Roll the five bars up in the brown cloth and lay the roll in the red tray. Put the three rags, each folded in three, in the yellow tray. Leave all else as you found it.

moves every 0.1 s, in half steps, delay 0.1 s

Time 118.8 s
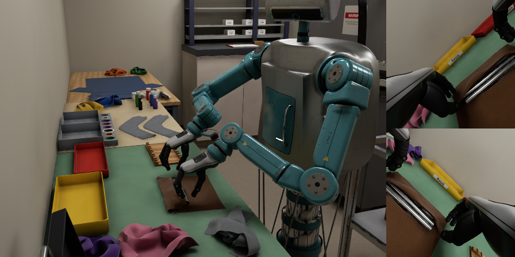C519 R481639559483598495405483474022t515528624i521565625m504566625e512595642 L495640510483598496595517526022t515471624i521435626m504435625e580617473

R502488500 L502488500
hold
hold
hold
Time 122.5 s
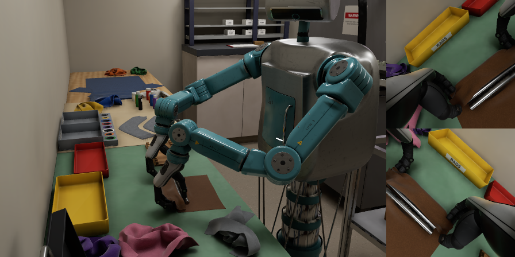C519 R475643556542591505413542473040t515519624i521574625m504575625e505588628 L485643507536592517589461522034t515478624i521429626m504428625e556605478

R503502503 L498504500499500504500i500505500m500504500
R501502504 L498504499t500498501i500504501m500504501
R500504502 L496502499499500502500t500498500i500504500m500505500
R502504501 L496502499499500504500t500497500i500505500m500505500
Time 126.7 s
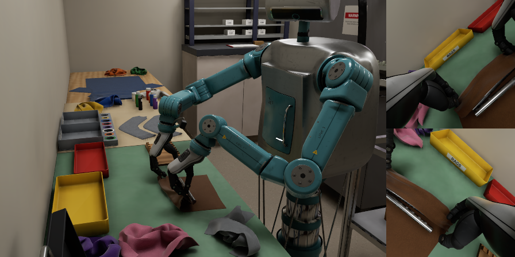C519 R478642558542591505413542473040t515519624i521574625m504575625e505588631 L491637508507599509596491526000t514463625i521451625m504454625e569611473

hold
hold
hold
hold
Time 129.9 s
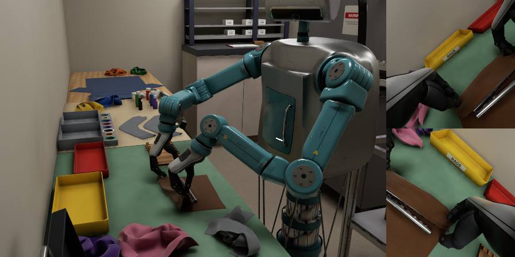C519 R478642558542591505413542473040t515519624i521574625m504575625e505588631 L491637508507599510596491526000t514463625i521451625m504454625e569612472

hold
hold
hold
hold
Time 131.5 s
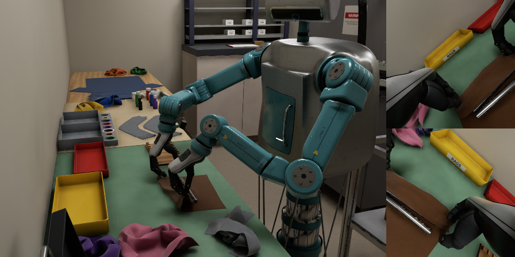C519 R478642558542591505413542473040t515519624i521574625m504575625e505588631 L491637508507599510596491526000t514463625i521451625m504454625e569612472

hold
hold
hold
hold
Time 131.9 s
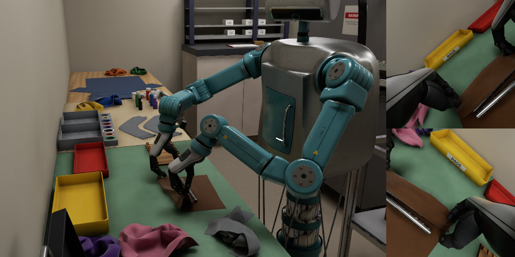C519 R478642558542591505413542473040t515519624i521574625m504575625e505588631 L491637508507599510596491526000t514463625i521451625m504454625e569612472

hold
hold
hold
hold
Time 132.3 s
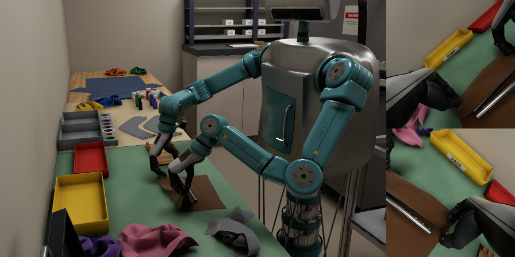C519 R478642558542591505413542473040t515519624i521574625m504575625e505588631 L491637508507599510596491526000t514463625i521451625m504454625e569612472

hold
hold
hold
hold
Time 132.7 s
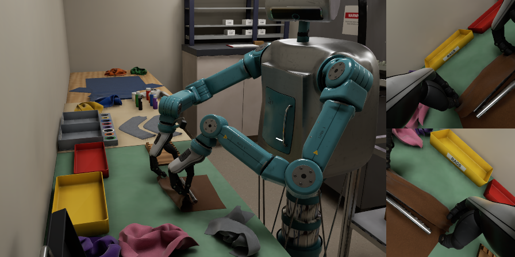C519 R478642558542591505413542473040t515519624i521574625m504575625e505588631 L491637508507599510596491526000t514463625i521451625m504454625e569612472

hold
hold
hold
hold
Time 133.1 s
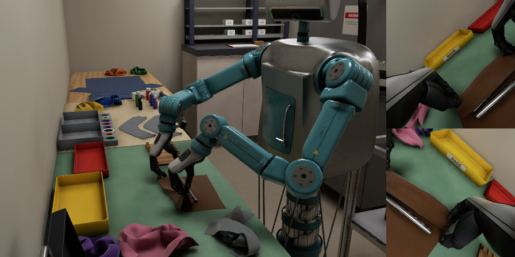C519 R478642558542591505413542473040t515519624i521574625m504575625e505588631 L491637508507599510596491526000t514463625i521451625m504454625e569612472

L498502500
L491508498499500496500
L482512494500500492500
L478514493504500489500
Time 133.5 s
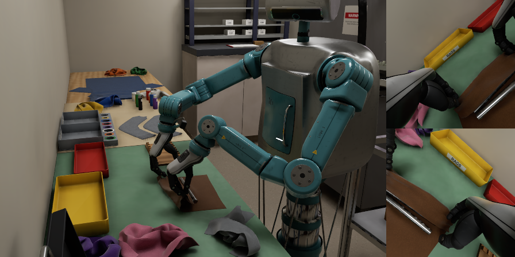C519 R478642558542591505413542473040t515519624i521574625m504575625e505588631 L489638508509599509596489526000t514463625i521451625m504454625e568611473

L478516493504500491500
L478516495502500491500
L478516495504500489500
L480516494504502489500
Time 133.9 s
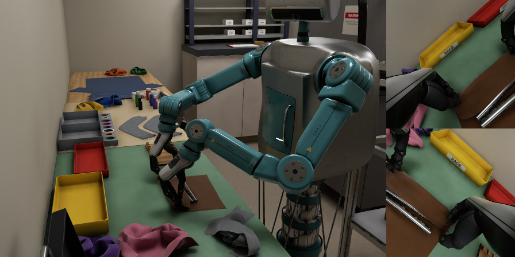C519 R478642558542591505413542473040t515519624i521574625m504575625e505588631 L485641507516598511595481525000t514463625i521451625m504454625e564609475

L485518495503502487500
L486518495503500487500
L489518496505500486500
L491514498504500489500t502486495i499507497m500500498
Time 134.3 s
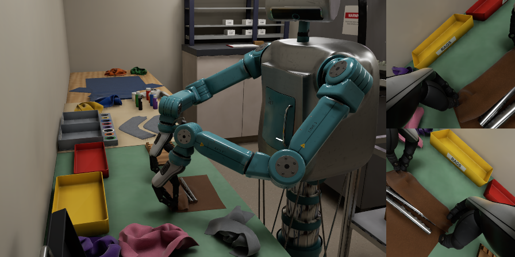C519 R478642558542591505413542473040t515519624i521574625m504575625e505588631 L482645506526595514593471524000t514463625i521451625m504454625e559607477

L494510499502500491500t501492498i500501500m500497500
L498504500t501501499i500491501m500488501
L502500500t501496499i500494501m500494501
L504498499t501502499i500491499m500490500
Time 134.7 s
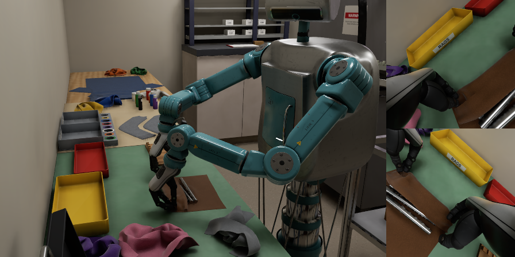C519 R478642558542591505413542473040t515519624i521574625m504575625e505588631 L481647506531594516591466523000t514462625i521449626m504447625e556605479

L504498501t501500500i500494500m500498500
L504498501t501506500i501488500m500494500
L504498501t500502500i500497500m500499500
L502496501t500507500i500494500m500494500
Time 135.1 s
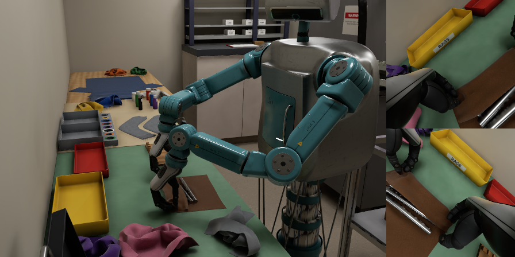C519 R478642558542591505413542473040t515519624i521574625m504575625e505588631 L482646506531594516591466523009t515465624i521439626m504441625e557606479

L502496501t500502500i500500499m500498500
L502496501t500507500i500494500m500493500
L504498501t500502500i500499500m500498500
L504496501t500507500i500494500m500493500
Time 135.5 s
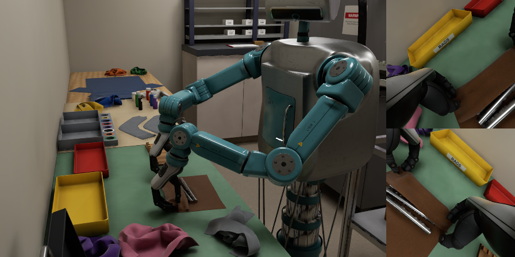C519 R478642558542591505413542473040t515519624i521574625m504575625e505588631 L483645506531594516591466523019t515470624i521436626m504436625e557606478

L504494501500502498500t500502500i500499500m500498500
L504486501501502496500t500507500i500493500m500493500
L502478501502500491500t500502500i500498500m500499500
L502474501504500489500t500507500i500493500m500494500
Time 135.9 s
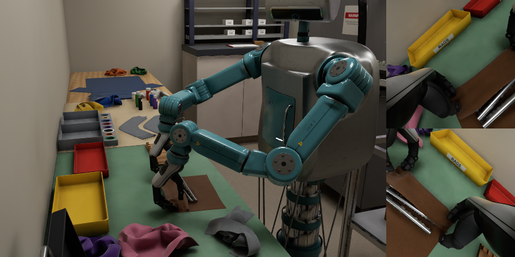C519 R478642558542591505413542473040t515519624i521574625m504575625e505588631 L484643506533593516590464523029t515475624i521431626m504431625e557605478

L505476503504502489500
L502484500
hold
L500500500
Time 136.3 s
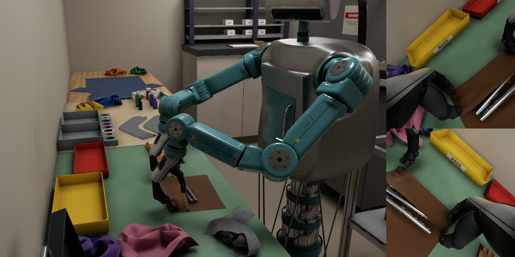C519 R478642558542591505413542473040t515519624i521574625m504575625e505588631 L484639506539591517588458521039t515480624i521426626m504426626e554603478

hold
L502502501
R504500501504500501500 L513506503498500499500
R507500502506500501500 L526508504495500497500
R509500502507500502500 L532510505493500498500e516510490
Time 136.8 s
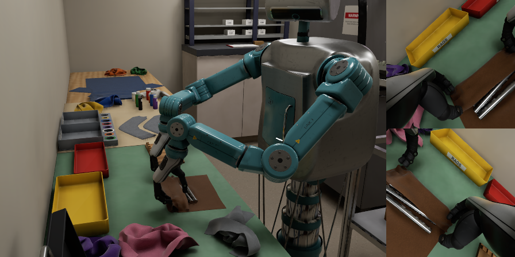C519 R479642558542591507413542474040t515519624i521574625m504575625e505588631 L486640507540590516588458522040t515481624i521426626m504426626e554603478

R509500502507500502500 L530510507493500498500e514510490
R508502500506500501500 L524512507494500499500
R506506499504500501500 L517514504496500499500
R502510500e498496499 L509514502
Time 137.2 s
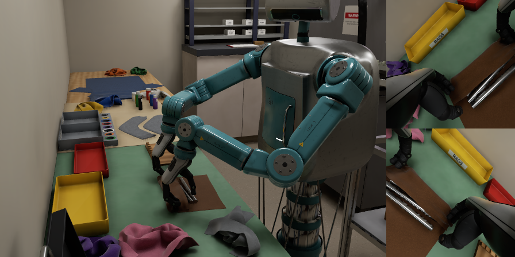C519 R481642559541591511413542476040t515519624i521574625m504575625e505588630 L492642508540591512588458524040t515481624i521426626m504426626e558606477

R502514501 L504514501
R503514503 L504512501
R505510503 L506510501
R509504502 L509506502
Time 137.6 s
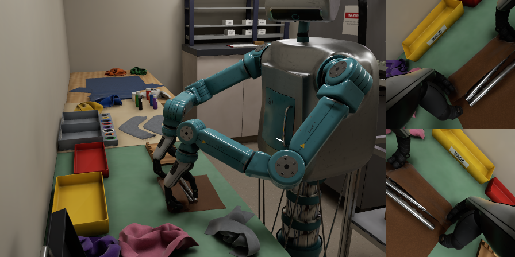C519 R481645559540591511412542476040t515519624i521574625m504575625e505588630 L494645508541591511587458524040t515481624i521426626m504426625e559607477

R513502503 L514502505
R515502505 L515500505
R515500505 L515500505
R515500505 L515500505
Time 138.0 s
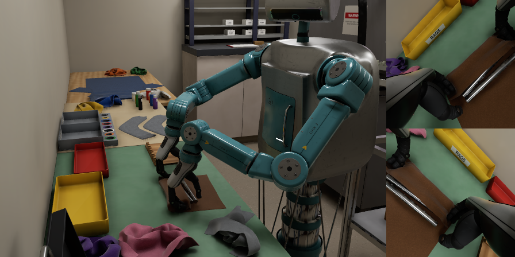C519 R484645560540591511412542476040t515519624i521574625m504575625e506589631 L496645509540591511588458524040t515481624i521426626m504426625e561608476

R515500505 L515500503
R515500505 L515500503
R513500503 L514502505
R509500502
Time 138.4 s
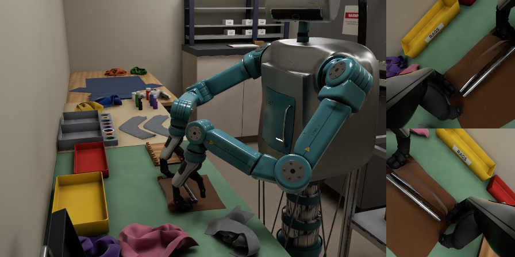C519 R487645561540591511412542476040t515519624i521574625m504575625e506590633 L500645510540591511587458524040t515481624i521426626m504426625e563610476

L502500501
hold
hold
hold
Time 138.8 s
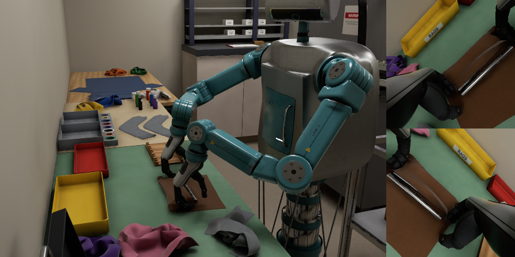C519 R488645561540591511412542476040t515519624i521574625m504575625e507590633 L500645510541591511587458524040t515481624i521426626m504426625e564610476

R506502501 L506500501
R513502501 L513500501
R515500503 L515500503
R515500503 L515500503
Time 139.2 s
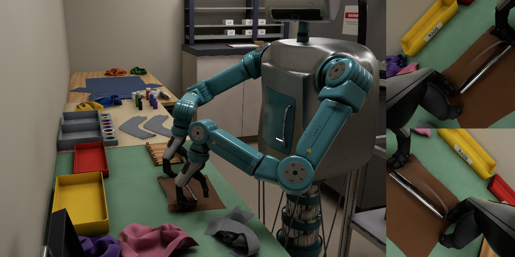C519 R490645561540591511412542476040t515519624i521574625m504575625e507591634 L502645510540591511588458524040t515481624i521426626m504426625e565611475

R515500503 L515502505
R513502503 L515502503
R513500503 L515500503
R515500503 L515500503
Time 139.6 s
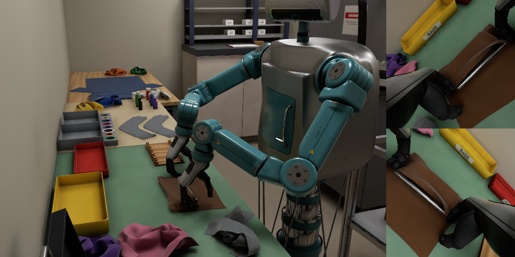C519 R493646562540591511412542476040t515519624i521574625m504575625e508591635 L505646511540591511588458524040t515481624i521426626m504426625e567612475

R515500503 L515500505
R515502503 L515500505
R515502503 L515502503
R515500501 L515502503
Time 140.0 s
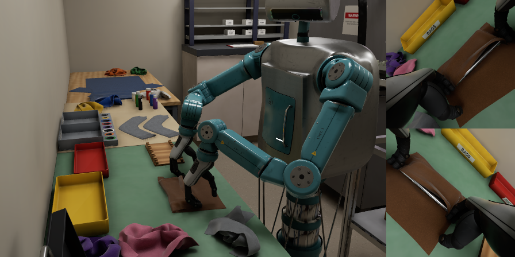C519 R496646562540591511412542476040t515519624i521574625m504575625e508592636 L508645512540591511588458524040t515481624i521426626m504426625e569613474

R508500500 L511500502
hold
hold
hold
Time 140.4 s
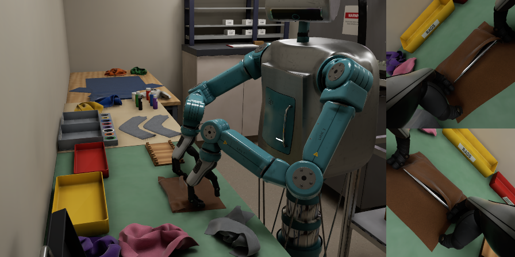C519 R497646562540591511412542476040t515519624i521574625m504575625e509592636 L510646512541591511587458524040t515481624i521426626m504426625e570613474

hold
hold
hold
hold
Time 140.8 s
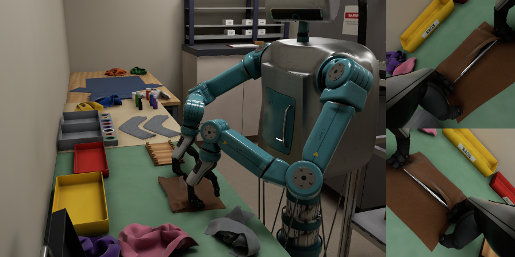C519 R497646562540591511412542476040t515519624i521574625m504575625e509592636 L510646512541591511587458524040t515481624i521426626m504426625e570613474

hold
hold
hold
hold
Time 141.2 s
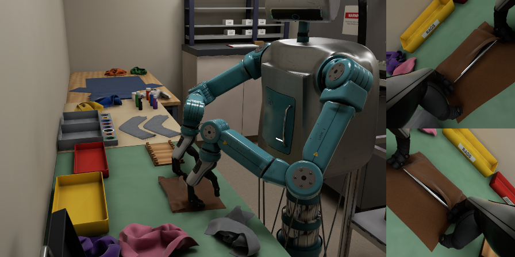C519 R497646562540591511412542476040t515519624i521574625m504575625e509592636 L510646512541591511587458524040t515481624i521426626m504426625e570613474

hold
hold
hold
hold
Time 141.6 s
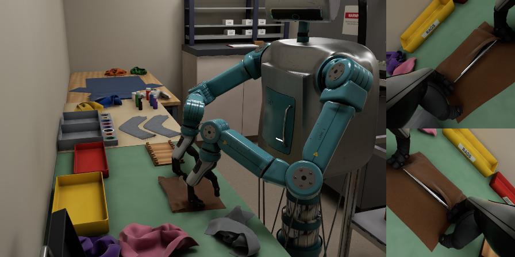C519 R497646562540591511412542476040t515519624i521574625m504575625e509592636 L510646512541591511587458524040t515481624i521426626m504426625e570613474

hold
hold
hold
hold
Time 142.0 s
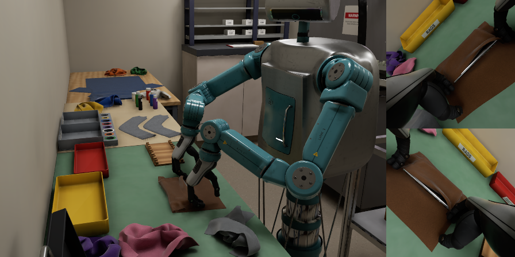C519 R497646562540591511412542476040t515519624i521574625m504575625e509592636 L510646512541591511587458524040t515481624i521426626m504426625e570613474

hold
hold
hold
hold
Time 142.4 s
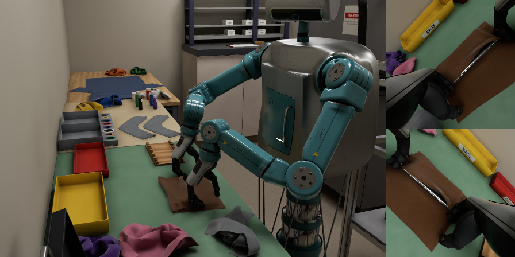C519 R497646562540591511412542476040t515519624i521574625m504575625e509592636 L510646512541591511587458524040t515481624i521426626m504426625e570613474

hold
hold
R500496500t500496500i500504500m500503500 L500496500t500503500i500498500m500497500
R500490500t500491500i500510500m500509500 L500492500t500508500i500492500m500492500
